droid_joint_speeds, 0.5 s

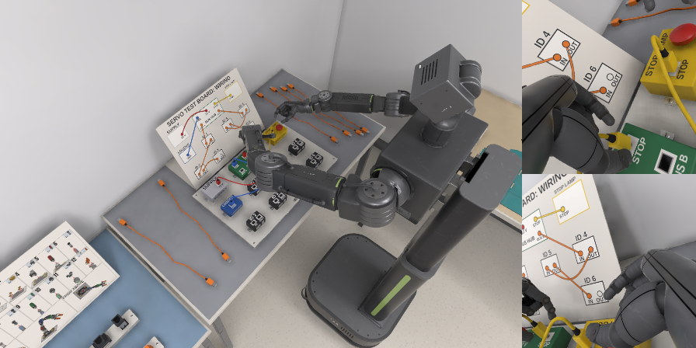R joints 37 28 -49 58 134 -27 -18, 633 -109 882, 8 93 -35, 100 -8 0, 18, tips 13 18 104, 13 61 105, 6 37 62, -8 34 55, -18 33 50. L joints 75 15 -110 53 90 -25 8, 648 43 851, -3 -4 -100, -82 57 0, 18, tips 13 -18 104, 13 -61 105, 5 -37 62, -9 -34 56, -18 -33 50. Torso joints 790. Base. Camera -21 725 2067, 37 -40 -84, -75 -66 -2

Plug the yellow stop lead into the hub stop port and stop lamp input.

[0.00, 0.00, 0.00, 0.00, 0.00, 0.00, 0.00, 0.77, 0.000, 0.000, 0.000, 0.000, 0.000, 0.000, 0.000, 0.000, 0.000, 0.000, 0.000, 0.000, 0.000, 0.000, 0.000, 0.01, 0.01, -0.01, 0.03, -0.02, 0.01, 0.03, 0.78, 0.000, 0.000, 0.000, 0.000, 0.000, 0.000, 0.000, 0.000, 0.000, 0.002, 0.000, 0.000, 0.000, 0.000, 0.000, 0.000, 0.000, 0.000, 0.000]
